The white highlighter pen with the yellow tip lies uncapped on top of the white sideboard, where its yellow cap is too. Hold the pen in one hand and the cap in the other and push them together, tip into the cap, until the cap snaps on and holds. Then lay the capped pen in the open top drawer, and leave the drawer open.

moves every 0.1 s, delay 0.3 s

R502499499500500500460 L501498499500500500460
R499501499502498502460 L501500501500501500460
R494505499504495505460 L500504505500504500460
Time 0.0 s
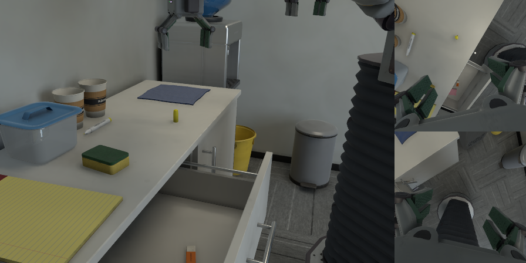C522 R590519572499600500589500545112e689478587 L490538493500600499589500545112e532476402

R488510498507492509460 L498509509500506500460
R484514497509490511460 L496513512500508500460
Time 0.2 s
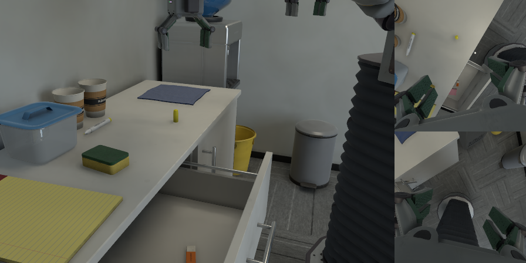C522 R590519572499600500589500546109e689478587 L490538493500600499589500545109e532476402

R482516497509489512479 L495515513500509501479
R481518497510488513500 L495517515501509501500
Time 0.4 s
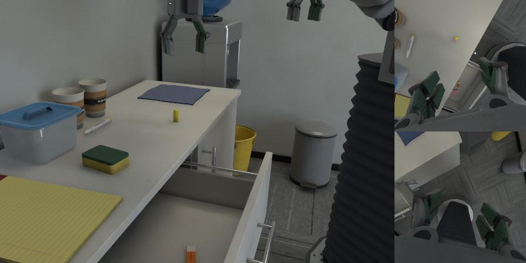C522 R588521572495600504587503550074e689478587 L490539495501600499591500542074e531477403

R480519497510488513500 L495517515501509500500
R480519496510488513500 L496518515500509500500
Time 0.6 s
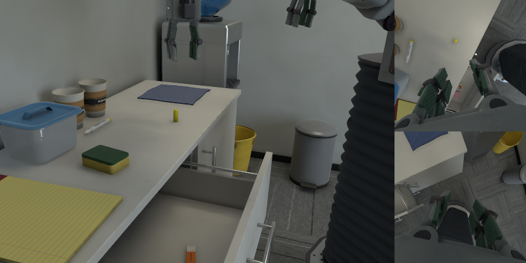C522 R584524571486599510582506556046e690479587 L488543498501600499593500536045e529481405

R479519496510489513500 L495518515500509501500
R479518496510489513500 L496518514500509501500
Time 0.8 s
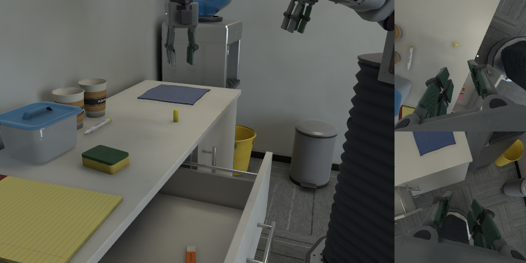C522 R580528571476596515576509564044e690481588 L487547501500600500595500530044e526485407

R479518496510488513500 L496519513501509501500
R480519496510488513500 L496519513501509501500
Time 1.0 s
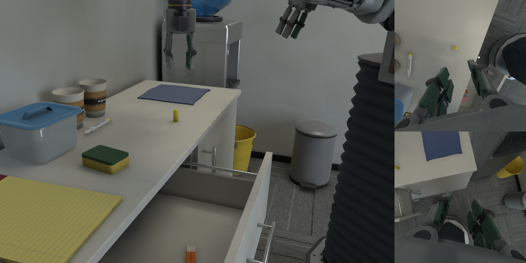C522 R575533570466592519570511571044e691483589 L485551504501600499597499524044e524490410

R480519496510488513500 L496520512500509501500
R479518496510488513500 L497520512500509500500
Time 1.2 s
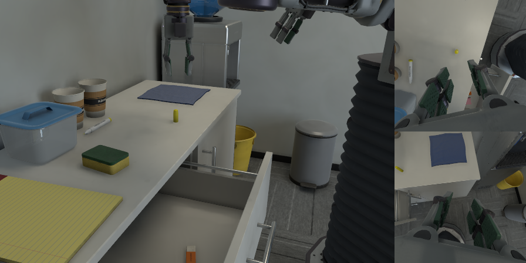C522 R570537569456587523563511577044e691486589 L484555507501600499599500517044e522495413

R479519496509488513500 L497521511501508500500
R479519496510488513500 L498522509501509501500
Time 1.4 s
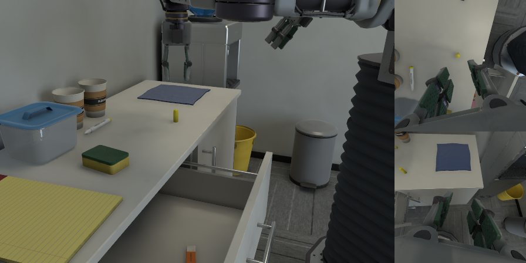C522 R565541569447581525555511583044e691488590 L483560510500600500599500510044e520500416

R481517496510488513500 L498521506500509501500
R483515495510489513500 L499519504500509501500
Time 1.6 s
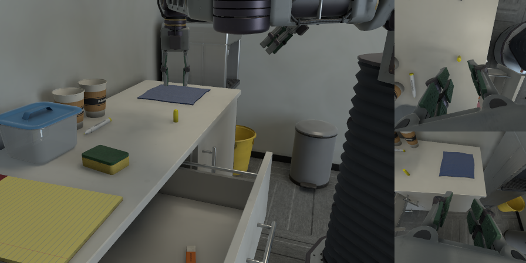C522 R561545568438574525547509588044e690491590 L482564513501600500600499504044e519505418

R486513496509490512500 L500516502500508500500
R489510497507491510500 L501512500500507500500
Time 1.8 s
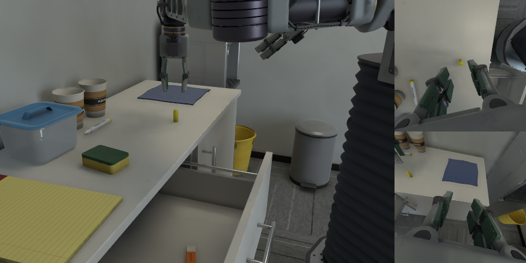C522 R556549567429566524538507592044e690496590 L481570515500600500600500497044e519509420

R494505499505494507500 L502506500501504501500
R499502499 L502502499501502501500
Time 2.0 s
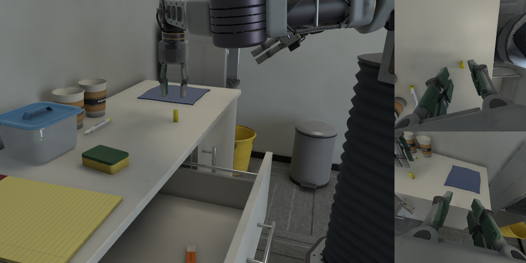C522 R552553566422558523530503595044e689500590 L481574515500600500600500491044e519512422

R501499499501499501500
L501498499
